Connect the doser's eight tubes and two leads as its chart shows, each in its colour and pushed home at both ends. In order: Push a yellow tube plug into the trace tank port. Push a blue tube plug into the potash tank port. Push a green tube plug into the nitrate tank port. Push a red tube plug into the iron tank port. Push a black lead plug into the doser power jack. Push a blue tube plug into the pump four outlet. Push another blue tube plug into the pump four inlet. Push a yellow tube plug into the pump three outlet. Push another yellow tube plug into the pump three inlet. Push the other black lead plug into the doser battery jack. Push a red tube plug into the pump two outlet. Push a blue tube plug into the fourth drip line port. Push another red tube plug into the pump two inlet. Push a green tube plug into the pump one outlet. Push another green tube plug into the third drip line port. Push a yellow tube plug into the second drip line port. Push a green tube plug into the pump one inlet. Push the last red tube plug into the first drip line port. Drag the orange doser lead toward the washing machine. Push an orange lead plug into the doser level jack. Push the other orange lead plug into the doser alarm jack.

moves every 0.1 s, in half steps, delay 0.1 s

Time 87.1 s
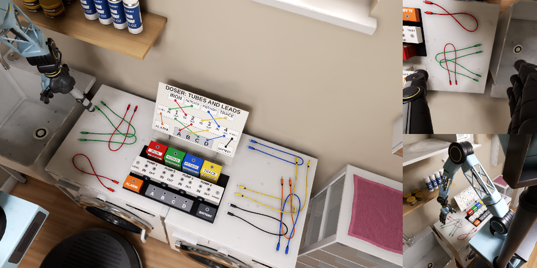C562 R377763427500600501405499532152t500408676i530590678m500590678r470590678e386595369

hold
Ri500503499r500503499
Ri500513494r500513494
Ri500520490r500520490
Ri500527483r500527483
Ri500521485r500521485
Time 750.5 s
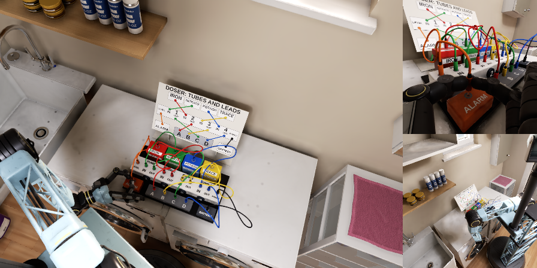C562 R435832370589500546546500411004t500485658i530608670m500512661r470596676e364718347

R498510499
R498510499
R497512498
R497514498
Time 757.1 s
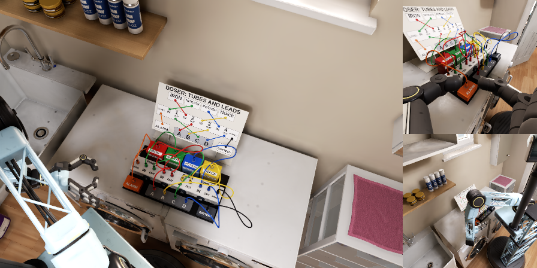C562 R407798362594526521522500402026t500474658i530624657m500524660r470622659e376669345

done
